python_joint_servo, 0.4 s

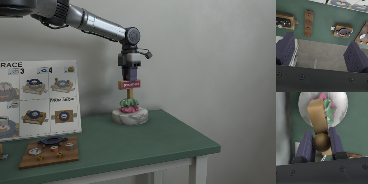R joints 96 3 108 70 79 75 -6, 545 -577 186, 1 -1 -100, -91 -41 0, 29. L joints 95 31 -79 113 99 -100 83, 447 86 332, 0 0 -100, 0 -100 0, 94. Torso joints 389. Camera -355 -331 298, 94 -30 -18, -30 -95 -1
right.servo_j([1.670, 0.056, 1.879, 1.229, 1.370, 1.307, -0.098])
right.gripper.move(0.029)
left.servo_j([1.655, 0.539, -1.386, 1.965, 1.727, -1.752, 1.447])
left.gripper.move(0.094)
torso.move(0.389)

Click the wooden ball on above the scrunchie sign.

right.servo_j([1.674, 0.054, 1.877, 1.236, 1.370, 1.307, -0.103])
right.gripper.move(0.000)
left.servo_j([1.656, 0.539, -1.385, 1.965, 1.729, -1.754, 1.447])
